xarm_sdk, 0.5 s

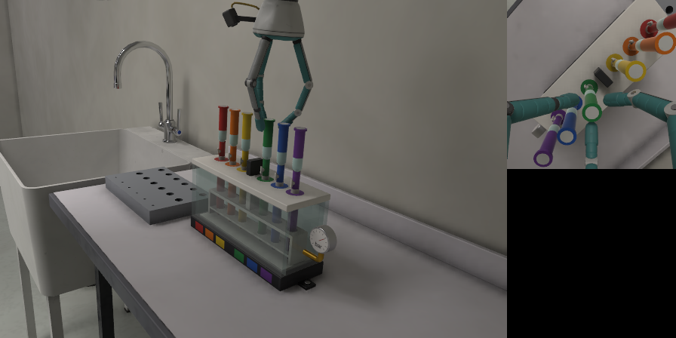R 487 -552 262, 2 5 -100, 100 1 2, 32, tips 0 -23 199, 19 11 199, -19 11 199. Base. Camera -128 -972 411, 77 56 -30, 60 -80 5
arm.set_servo_cartesian([486.7, -552.0, 262.3, 179.0, -3.0, 90.4])
arm.set_gripper_position(156)
arm.move_thumb(0.0, -22.6, 199.2)
arm.move_index(19.2, 11.3, 198.9)
arm.move_middle(-19.5, 11.3, 199.1)
base.move(0.0, 0.0, 0.0)

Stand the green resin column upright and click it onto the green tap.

arm.set_servo_cartesian([433.6, -512.4, 330.6, 179.1, -3.0, 90.4])
arm.set_gripper_position(307)
arm.move_thumb(0.0, -40.4, 199.5)
arm.move_index(34.6, 20.2, 199.5)
arm.move_middle(-34.7, 20.2, 199.2)
base.move(-0.3, -0.2, 0.0)
